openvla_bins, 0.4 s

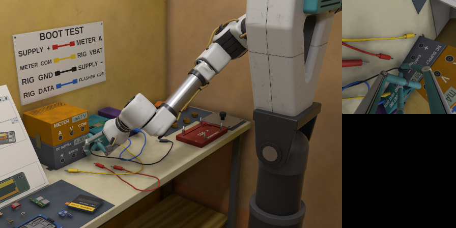R -261 133 1386, -58 50 65, -55 -82 14, 46, tips 0 53 154, 8 7 200, -17 17 201. Base. Camera 646, 1 -93 -36

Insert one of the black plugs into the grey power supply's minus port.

128 128 128 128 128 128 65 128 128 128 133 124 127 132 123 126 128 128 128
